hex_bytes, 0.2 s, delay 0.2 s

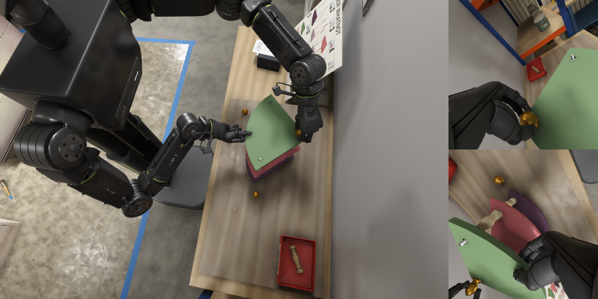R 23 705 304, 100 -3 8, 2 100 8, 7, tips 13 31 103, 19 50 105, 5 51 105, -9 36 47, -18 35 43. L 180 676 291, 0 100 2, -22 -2 98, 19, tips 14 -22 104, 20 -54 105, 5 -55 104, -8 -34 49, -18 -34 44. Base. Camera 941, -8 94 34, 100 8 0

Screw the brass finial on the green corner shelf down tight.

800800800800800800FFF8008008008008008008008008008008008008008008008028078008027FF3B5BDA80E85D80E8077C48088007D28078008008007FF80B810800800800
